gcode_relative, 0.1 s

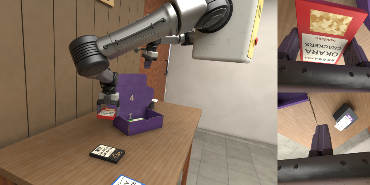R 472 -166 357, 20 -7 -98, 93 -30 21, 0. L 466 178 126, 0 0 -100, -86 -52 0, 83. Base. Camera -136 803 424, 55 -81 -21, -82 -57 8

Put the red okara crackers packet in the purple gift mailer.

T2 G91 G1 X-5.7 Y-13.1 Z0.1 A0.0 B0.4 C-4.2 S81.0
